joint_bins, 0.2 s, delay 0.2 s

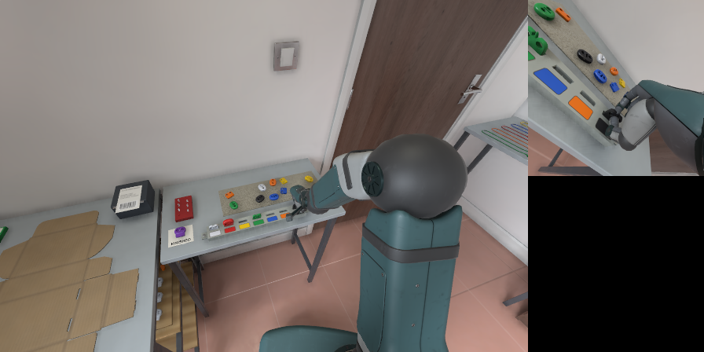R joints -13 23 128 -14 -12, 555 119 21, 15 -10 -98, 92 38 10, 0, tips 18 36 106, 19 52 108, 7 45 63. Torso joints 507. Base. Head 7 44. Camera 21 183 683, 71 9 -69, 12 -99 0

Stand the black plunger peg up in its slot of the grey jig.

128 128 128 128 128 1 128 128 128 128 128 128 128 128 128 128 128 128 128 128 128
